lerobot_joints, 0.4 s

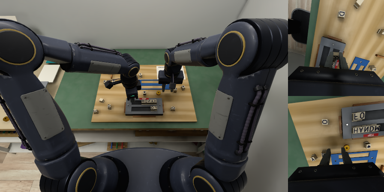R joints -29 40 -21 100 -9 47 18, 468 -123 891, 0 0 -100, 0 100 0, 33. L joints -12 37 17 108 -37 52 -24, 409 60 900, 0 0 -100, 98 22 0, 17. Torso joints 497. Base. Head 0 58. Camera 42 0 1496, 54 0 -84, 0 -100 0
{"right_j1.pos": -28.8, "right_j2.pos": 39.7, "right_j3.pos": -21.0, "right_j4.pos": 99.7, "right_j5.pos": -8.8, "right_j6.pos": 47.3, "right_j7.pos": 18.3, "right_grip.pos": 30, "left_j1.pos": -11.7, "left_j2.pos": 36.8, "left_j3.pos": 17.0, "left_j4.pos": 108.1, "left_j5.pos": -37.0, "left_j6.pos": 52.1, "left_j7.pos": -24.1, "left_grip.pos": 15, "t1.pos": 496.5, "forward.pos": 0.0, "left.pos": 0.0, "turn_left.pos": 0.0, "pan.pos": 0.0, "tilt.pos": 57.5}

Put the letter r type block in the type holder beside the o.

{"right_j1.pos": -28.5, "right_j2.pos": 42.0, "right_j3.pos": -33.8, "right_j4.pos": 95.1, "right_j5.pos": 2.0, "right_j6.pos": 48.9, "right_j7.pos": 45.2, "right_grip.pos": 30, "left_j1.pos": -20.0, "left_j2.pos": 41.7, "left_j3.pos": 20.5, "left_j4.pos": 107.3, "left_j5.pos": -38.0, "left_j6.pos": 52.7, "left_j7.pos": -22.9, "left_grip.pos": 0, "t1.pos": 496.8, "forward.pos": 0.0, "left.pos": 0.0, "turn_left.pos": 0.0, "pan.pos": 0.0, "tilt.pos": 57.5}
